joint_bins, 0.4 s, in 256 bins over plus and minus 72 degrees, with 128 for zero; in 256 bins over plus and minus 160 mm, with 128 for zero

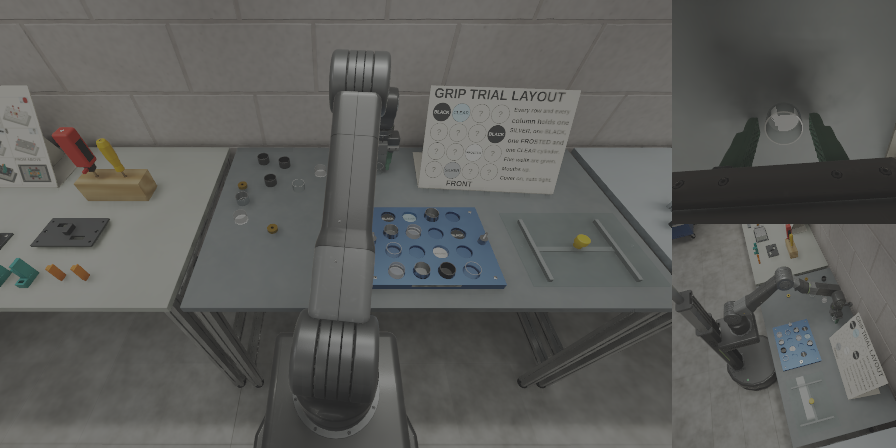R joints 6 65 48 0 67 -6, 733 -141 26, 0 0 -100, 0 -100 0, 52. Torso joints 451. Base. Head 0 49. Camera -89 -1 670, 66 0 -75, 0 -100 0

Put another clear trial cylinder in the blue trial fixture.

128 128 128 128 128 128 79 128 128 128 128 128 128
